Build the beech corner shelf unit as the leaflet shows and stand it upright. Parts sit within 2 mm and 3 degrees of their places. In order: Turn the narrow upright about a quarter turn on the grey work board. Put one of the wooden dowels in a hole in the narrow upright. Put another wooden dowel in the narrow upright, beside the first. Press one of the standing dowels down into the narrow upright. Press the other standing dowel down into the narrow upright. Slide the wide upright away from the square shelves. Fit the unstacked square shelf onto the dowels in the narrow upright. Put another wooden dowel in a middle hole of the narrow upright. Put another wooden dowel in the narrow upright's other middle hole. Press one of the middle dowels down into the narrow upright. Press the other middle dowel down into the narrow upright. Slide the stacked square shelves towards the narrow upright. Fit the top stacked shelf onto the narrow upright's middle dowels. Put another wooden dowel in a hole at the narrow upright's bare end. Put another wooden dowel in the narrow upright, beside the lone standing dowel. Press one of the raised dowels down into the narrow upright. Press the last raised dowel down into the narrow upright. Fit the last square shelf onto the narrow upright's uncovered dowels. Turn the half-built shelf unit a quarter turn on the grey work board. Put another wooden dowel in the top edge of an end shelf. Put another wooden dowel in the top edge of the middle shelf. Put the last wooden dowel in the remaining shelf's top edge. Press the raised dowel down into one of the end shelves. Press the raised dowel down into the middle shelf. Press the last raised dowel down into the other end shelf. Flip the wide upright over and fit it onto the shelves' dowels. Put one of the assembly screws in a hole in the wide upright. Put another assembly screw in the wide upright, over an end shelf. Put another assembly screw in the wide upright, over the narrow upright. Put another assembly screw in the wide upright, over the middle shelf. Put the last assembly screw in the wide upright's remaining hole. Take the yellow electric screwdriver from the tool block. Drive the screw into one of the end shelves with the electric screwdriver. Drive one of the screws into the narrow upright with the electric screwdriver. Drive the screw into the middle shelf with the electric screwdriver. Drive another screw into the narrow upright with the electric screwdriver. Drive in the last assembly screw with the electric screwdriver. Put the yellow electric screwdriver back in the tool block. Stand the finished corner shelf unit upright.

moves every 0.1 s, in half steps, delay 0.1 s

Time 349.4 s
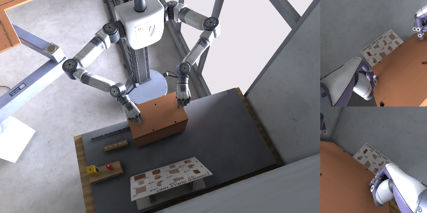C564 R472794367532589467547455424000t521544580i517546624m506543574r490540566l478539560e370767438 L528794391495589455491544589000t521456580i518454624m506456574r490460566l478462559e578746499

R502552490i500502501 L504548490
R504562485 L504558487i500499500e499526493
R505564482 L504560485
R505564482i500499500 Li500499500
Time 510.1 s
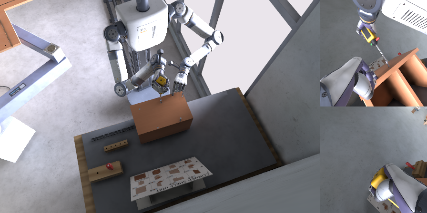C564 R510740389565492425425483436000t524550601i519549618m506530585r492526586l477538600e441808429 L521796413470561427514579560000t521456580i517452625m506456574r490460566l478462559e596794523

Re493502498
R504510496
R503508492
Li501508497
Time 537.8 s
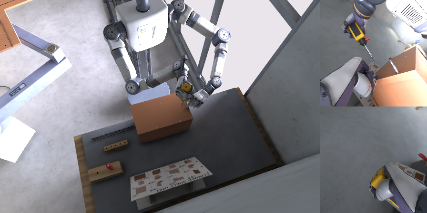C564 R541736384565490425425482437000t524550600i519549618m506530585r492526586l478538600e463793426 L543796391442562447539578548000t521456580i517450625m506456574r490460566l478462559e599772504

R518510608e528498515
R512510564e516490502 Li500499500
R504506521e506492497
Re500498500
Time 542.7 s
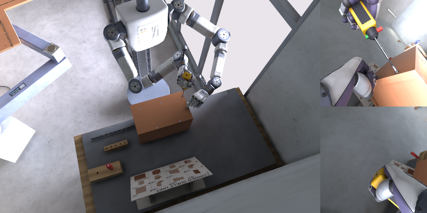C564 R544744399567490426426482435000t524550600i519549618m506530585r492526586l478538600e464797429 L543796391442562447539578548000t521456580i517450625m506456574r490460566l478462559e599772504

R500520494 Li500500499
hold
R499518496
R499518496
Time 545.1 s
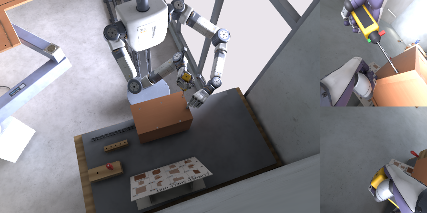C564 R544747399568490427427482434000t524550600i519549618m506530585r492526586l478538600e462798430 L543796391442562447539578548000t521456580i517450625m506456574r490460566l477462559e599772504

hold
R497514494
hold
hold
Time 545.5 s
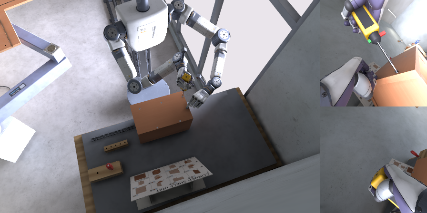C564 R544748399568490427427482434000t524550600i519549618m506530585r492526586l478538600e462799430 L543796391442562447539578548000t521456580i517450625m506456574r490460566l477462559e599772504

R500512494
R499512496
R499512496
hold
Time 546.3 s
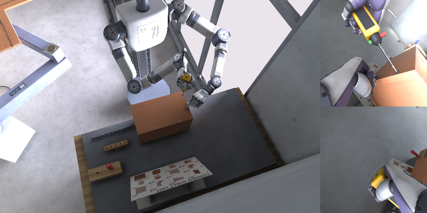C564 R544748399568490428427482434000t524550600i519549618m506530585r492526586l478538600e462799430 L543796391442562447539578548000t521456580i517449625m506456574r490460566l478462559e599772504

R499512496
R499514496
hold
R499516493
hold
hold
R497518494
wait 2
R499520493 Li499500499
hold
R500522494
Li500500499
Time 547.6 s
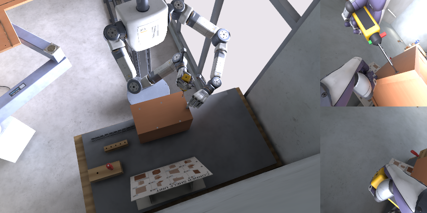C564 R544748399569490428428482434000t524550600i519549618m506530585r492526586l478538600e461799430 L543796391442562447539578548000t521456580i517449625m506456574r490460566l477462559e599772504

hold
R499522493
hold
hold
Li500501499
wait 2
R503512497501500501500 L497498497
R504504499501490501500e486498491 L497486497
R504498499500492500500 L499476499
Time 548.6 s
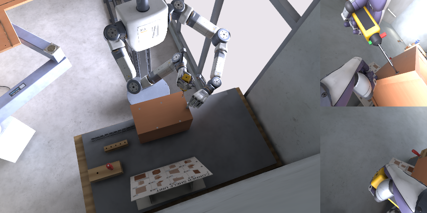C564 R545748399572491431431482430000t524550600i519549618m506530585r492526586l478538600e460799429 L542795391442562447539578549000t521456580i517452624m506456574r490460566l477462559e599771504

R501494499 L500472500
R501484501 L501480501i500499500
R494476500
R475472491500504500500 Li500499500
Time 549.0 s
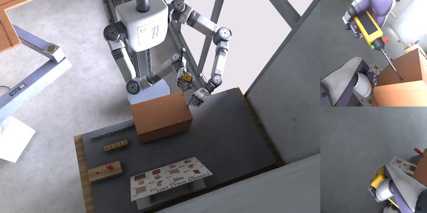C564 R545746399573491432431482430000t524550600i519549618m506530585r492526586l478538600e460798429 L543791391442562447539578549000t521456580i518454624m506456574r490460566l478462559e600768504

R448470481500508500500e476492481 Li500499500
R418462470500510500500e455490471
R400456466500510500500e445490469 L497500500i500499500
R409458469501510501500e449490474
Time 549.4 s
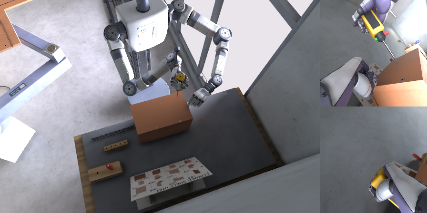C564 R530738393568490428427482434000t524550600i519549618m506530585r492526586l478538600e452796423 L543791391442562447539578549000t521456580i518454624m506456574r490460566l477462559e600768504

R431468478501508501500e464490482 Li500499500
R463482488e480494491
Re494498497
Li500499500
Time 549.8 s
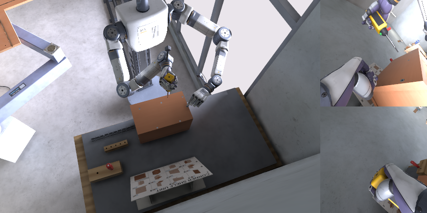C564 R520734390566491425425482436000t524550600i519549618m506530585r492526586l478538600e447795421 L542791391442562447539578549000t521456580i518455624m506456574r490460566l477462559e600768504

hold
hold
R499498501
R487498493503504500500
R465498475503506500500
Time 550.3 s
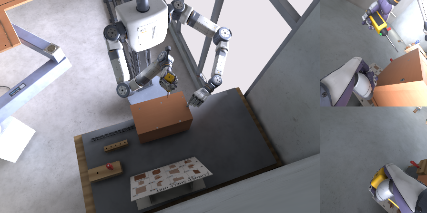C564 R520734390566491425425482437000t524550600i519549618m506530585r492526586l478538600e447795421 L542791391442562447539578549000t521456580i518455624m506456574r490460566l477462559e600768504

R436500457500510500500e444502488
R409500438500512500500e420500486
R395498429500514500500e411498489
R391498428501516501500e407496493
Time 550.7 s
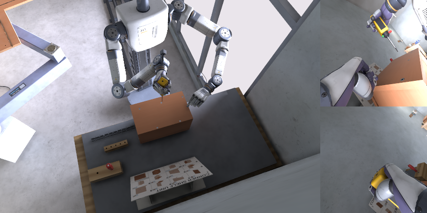C564 R505734379560491420420482442000t524550600i519549618m506530585r492526586l478538600e432796418 L542791391442562447539578549000t521456580i518455624m506456574r490460566l477462559e600768504

R394500430501516501500e410494499
R395498429500516500500e412492501
R394500428500516500500e416490506
R392498426503518500500e419486506
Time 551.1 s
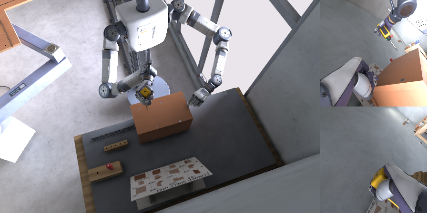C564 R483734364551490414414482452000t524550600i519549618m506530585r492526586l478538600e413794418 L543791391442562447539578549000t521456580i518455624m506456574r490460566l477462559e600768504

R394498428503516500500e426482510
R394498428500516500500e429482513
R392500429500516500500e433482515
R392498429500518500500e442480512
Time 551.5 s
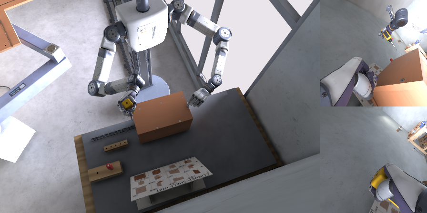C564 R461734347540490409409482462000t524550600i519549618m506530585r492526586l478538600e398791421 L542791391442562447539578549000t521456580i518455624m506456574r490460566l477462559e600768504

R392498426501518501500e449478511
R394498428503516500500e456476509
R394498428501516499500e463478508
R395498429500516500500e472478505
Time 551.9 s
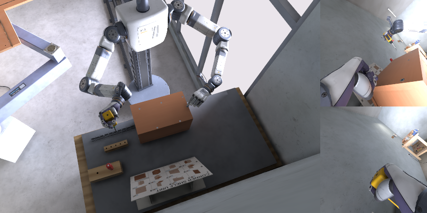C564 R438734331530490405406482472000t524550600i519549618m506530585r492526586l478538600e389786423 L542791391442562447539578549000t521456580i518455624m506456574r490460566l477462559e600768504

R396500428501516501500e480480503
R394498428503516500500e489480497
R406500435503516500500e496480493
R423498446500512500500e500484492
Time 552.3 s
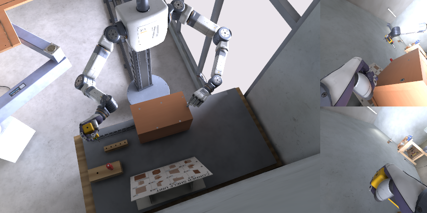C564 R416734316519490402403482483000t524550600i519549618m506530585r492526586l478538600e386782422 L542791391442562447539578549000t521456580i518455624m506456574r490460566l477462559e600768504

R451498467500508500500e502488493
R479498487
R500498500503502500500
hold
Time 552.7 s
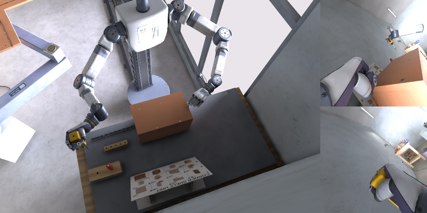C564 R407734309514490402402482488000t524550600i519549618m506530585r492526586l478538600e386780422 L542791391442562447539578549000t521456580i518455624m506456574r490460566l478462559e600768504

hold
hold
R500498500 L500498500
R500496500e503506497 Le503502500
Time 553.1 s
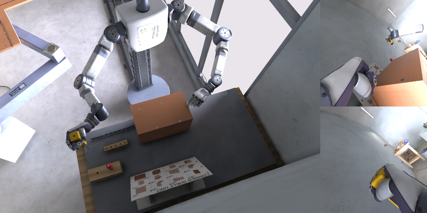C564 R407734309514490401402483488000t524550600i519549618m506530585r492526586l478538600e386780422 L542791391442562447539578549000t521456580i518455624m506456574r490460566l477462559e600768504

Re503510494 Le504506501
Re504512493 Le504508501
Re504512493 Le504508501
Re504516493 Le504508501
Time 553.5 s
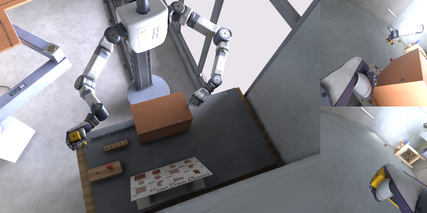C564 R407734309514490401402482488000t524550600i519549618m506530585r492526586l478538600e387783420 L542791391442562447539578549000t521456580i518455624m506456574r490460566l477462559e600770504

Re506518492 Le504510501
Re507520490 Le504512501
R501496501e509522489 Le504514501
Re509522489 Le504514501
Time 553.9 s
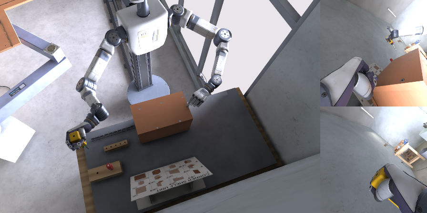C564 R407734309514490401402483488000t524550600i519549618m506530585r492526586l478538600e388787419 L542791391442562447539578549000t521456580i518455624m506456574r490460566l478462559e601772504

Re509520489 Le504512501
Re509520489 Le504512501
Re510522487 Le504512501
Re510524487 Le504514501
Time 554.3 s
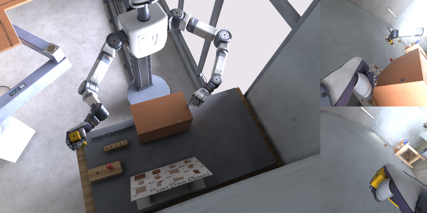C564 R407734309514490401402483488000t524550600i519549618m506530585r492526586l478538600e390792416 L542791391442562447539578549000t521456580i518455624m506456574r490460566l478462559e602775504

Re513524487 Le501516501
Re513522487 Le501514501
Re513520487 Le501514501
Re513522487 Le501516501
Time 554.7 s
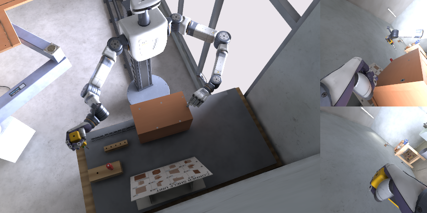C564 R407734309514490401402483488000t524550600i519549618m506530585r492526586l478538600e393797414 L542791391442562447539578549000t521456580i518455624m506456574r490460566l478462559e602778504

Re516522488 Le501516501
Re516520488 Le499516501
Re513518490 Le499514501
R501498501e511514492 Le499512501
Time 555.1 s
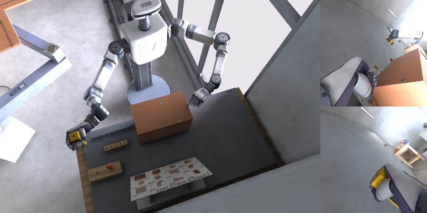C564 R407734309514490401402482488000t524550600i519549618m506530585r492526586l478538600e396801411 L542791391442562447539578549000t521456580i518455624m506456574r490460566l477462559e602782505

Re510512493 Le501510501
Re507508496 Le499508501
R499500501 L501502501
hold
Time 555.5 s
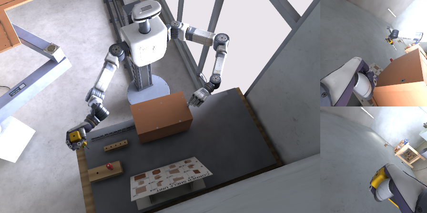C564 R407734309514490401402483488000t524550600i519549618m506530585r492526586l478538600e397803410 L542791391442562447539578549000t521456580i518455624m506456574r490460566l478462559e602783505

Re504506499 Le500504500
hold
hold
hold
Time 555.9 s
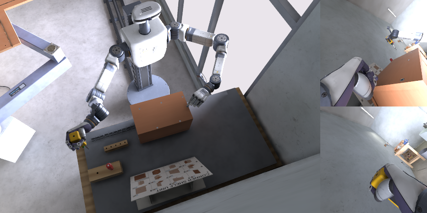C564 R407734309514490401402482488000t524550600i519549618m506530585r492526586l478538600e398804410 L543791391442562447539578549000t521456580i518455624m506456574r490460566l477462559e602784505

hold
R505516482
R506534458
R510554432
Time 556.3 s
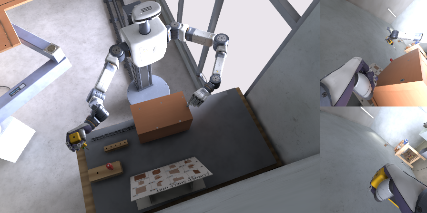C564 R408737305514490401402482488000t524550600i519549618m506530585r492526586l478538600e400804409 L542791391442562447539578549000t521456580i518455624m506456574r490460566l477462559e602784505

R508566420
R511574420 L500500500
R510576429
R506580449501500499500e524506496
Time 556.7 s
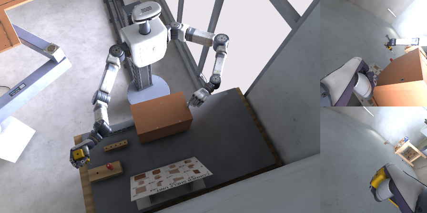C564 R410752289514490401402482488000t524550600i519549618m506530585r492526586l478538600e409805407 L542791391442562447539578549000t521456580i518455624m506456574r490460566l477462559e602784505

R503582469e508520503
R499582487e493532507
R500578497
R499562501
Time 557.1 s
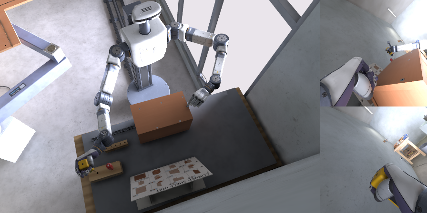C564 R410769285514490401402483488000t524550600i519549618m506530585r492526586l478538600e409811408 L542791391442562447539578549000t521456580i518455624m506456574r490460566l477462559e602784505

R501546501
R500524500
hold
hold
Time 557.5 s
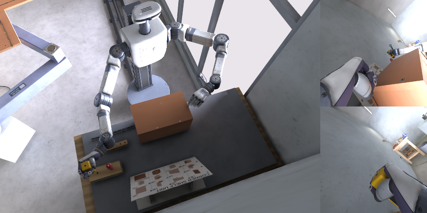C564 R410776285514490401402483488000t524550600i519549618m506530585r492526586l478538600e408814409 L542791391442562447539578549000t521456580i518455624m506456574r490460566l477462559e602784505

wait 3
R501494504
R500494506
hold
hold
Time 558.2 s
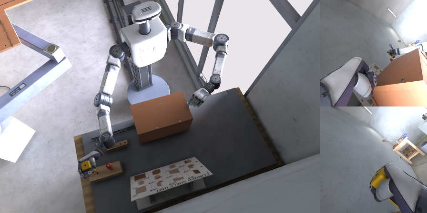C564 R410776285514490401402483488000t524550600i519549618m506530585r492526586l478538600e407814409 L542791391442562447539578549000t521456580i518455624m506456574r490460566l477462559e602784505

hold
R499500499500500500500
R497506497
R500510497
R500514497501500499500
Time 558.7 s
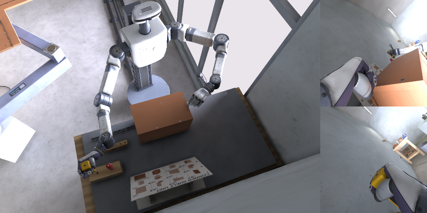C564 R410776285514490401402483488000t524550600i519549618m506530585r492526586l478538600e408814409 L542791391442562447539578549000t521456580i518455624m506456574r490460566l478462559e602784505

R500514500
R499516501
R499520501
R500528500
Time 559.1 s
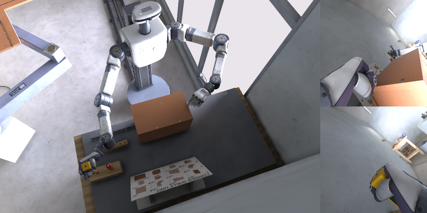C564 R409780285514490401402484488000t524550600i519549618m506530585r492526586l478538600e408816410 L542791391442562447539578549000t521456580i518455624m506456574r490460566l477462559e602784505

R501538501
R501542501
R500544500
R500538500
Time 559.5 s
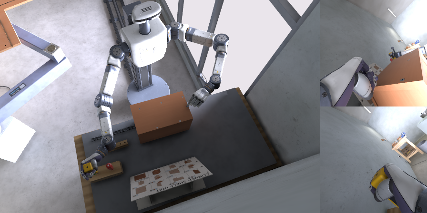C564 R409788285514490401402484488000t524550600i519549618m506530585r492526586l478538600e407820411 L542791391442562447539578549000t521456580i518455624m506456574r490460566l477462559e602784505

R501530501
R500520500
R500508500
hold
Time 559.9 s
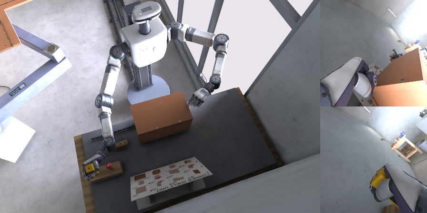C564 R409794285514490401402484488000t524550600i519549618m506530585r492526585l478537600e407822411 L542791391442562447539578549000t521456580i518455624m506456574r490460566l477462559e602784505

hold
R500500500t502521485i500492496m500498495r501495492l503498498
Rt500508496i500497499m500499498r500498497l501499499
R500498500500500500500t500499500i500501500m500501500r500501500l500501500
Rt499498501i501503501m500503501r499502501l500502501
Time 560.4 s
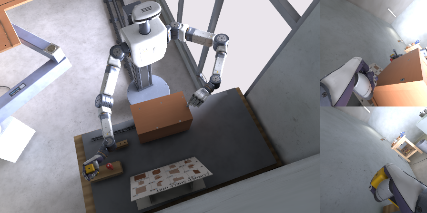C564 R409795285514490401402484488000t525549601i519549618m505530586r492526587l477538600e407822411 L542791391442562447539578549000t521456580i518455624m506456574r490460566l478462559e602784505

Rt499498501i500504501m500503501r499503501l500502501
Rt496475518i500529506m499533527r496536526l501528509
Rt494449522i501541507m499559535r497565533l504561501
Rt490440513i503554500m499567531r498577526l509573486
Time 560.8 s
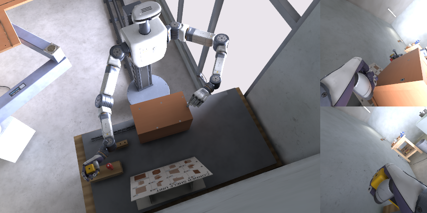C564 R409794285514490401402484488007t524534613i519567624m505545603r489543604l472553608e407822411 L542791391442562447539578549000t521456580i518455624m506456574r490460566l477462559e602784505

R501500501t491455500i504542493m500541514r500548509l506550482
Rt496485497i502515497m500519502r500514501l499513494
Rt499501500i500498501m500508500r499503500l499494504
Rt501505502i499493503m500507500l499491506
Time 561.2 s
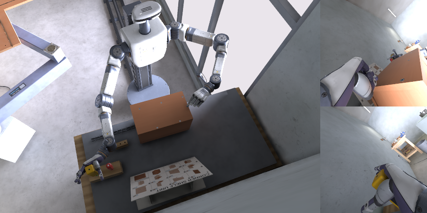C564 R410794285514490401402484488096t514484621i522611622m504600626r488603623l473611597e407822411 L542791391442562447539578549000t521456580i518455624m506456574r490460566l477462559e602784505

Rl498496503
Rr500502499l500497502
hold
R496500510l500499500e482502507
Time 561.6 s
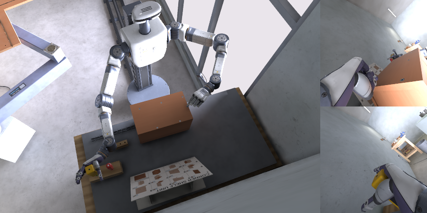C564 R410794285514490401402484488096t515488623i521606624m504606626r487606622l472604602e407822411 L542791391442562447539578549000t521456580i518455624m506456574r490460566l477462559e602784505

R488498528l500501500e464518518
R479494551e451536530
R472490566e440542541
R471488576
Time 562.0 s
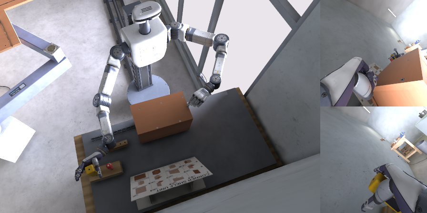C564 R407794292514490401402484488096t515488623i521606624m504606626r488607621l472605602e398828417 L542791391442562447539578549000t521456580i518455624m506456574r490460566l477462559e602784505

R469488580e433534551
R472490572e447530546
R478492555e457516536
R487494532
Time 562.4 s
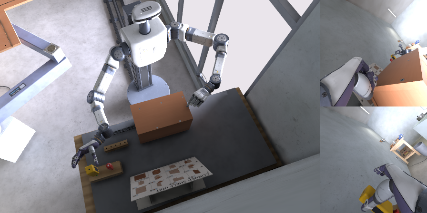C564 R400791307514490401402484488096t515488623i521606624m504606626r488607621l472604602e386833426 L542791391442562447539578549000t521456580i518455624m506456574r490460566l477462559e602784505

R494496514
hold
hold
hold
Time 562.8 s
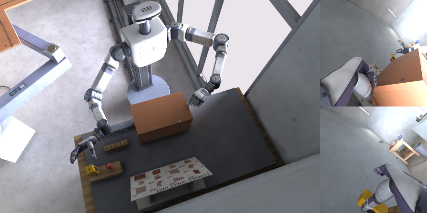C564 R399791310514490401402484488096t515488623i521606624m504606626r488607621l472604602e384833427 L542791391442562447539578549000t521456580i518455624m506456574r490460566l477462559e602784505

hold
R500502500
hold
R500502497
hold
R500500500
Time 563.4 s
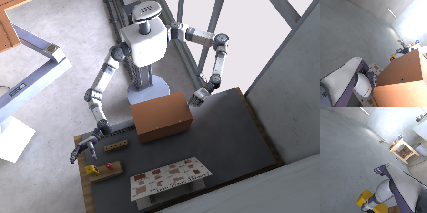C564 R399791310514490401402484488096t515488623i521606624m504606626r488607621l472604602e384833427 L542791391442562447539578549000t521456580i518455624m506456574r490460566l477462559e602784505

hold
R500498500 L500498500
R500492500e500492500 L500492500e500494500
R500486500e499484501 L500484500e500484500
R500476500e499476501 L500476500e500476500
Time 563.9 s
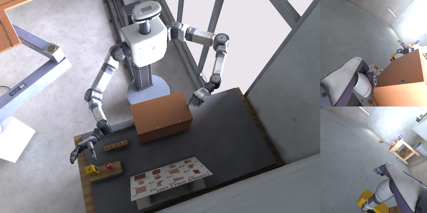C564 R399789310514490401402484488096t515488623i521606624m504606626r488607621l472604602e384832427 L542790391442562447539578549000t521456580i518455624m506456574r490460566l477462559e602782505

R500470500e500468500 L499470501e501468501
R500460500e500460500 L500462500e501460501
R500454500e500456500 L500454500e500456500
R500448500e501456499 L500448500e500452500
